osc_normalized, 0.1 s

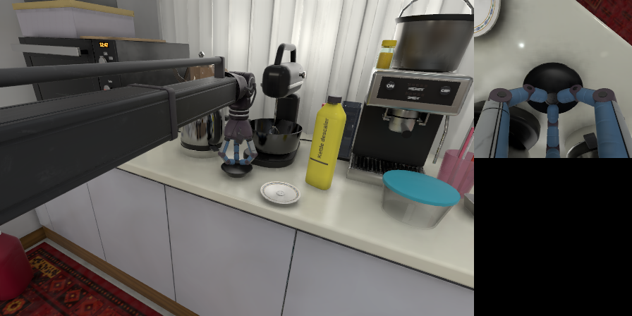R 941 66 814, 0 0 -100, 0 100 0, 18, tips 0 -18 132, 14 8 132, -14 8 132. Camera 303 -246 1154, 82 40 -41, 45 -89 4

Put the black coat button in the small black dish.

[0.000, 0.000, -0.007, 0.000, 0.000, 0.000, 0.96, 0.000, 0.000, 0.000, 0.000, 0.000, 0.000, 0.000, 0.000, 0.000]
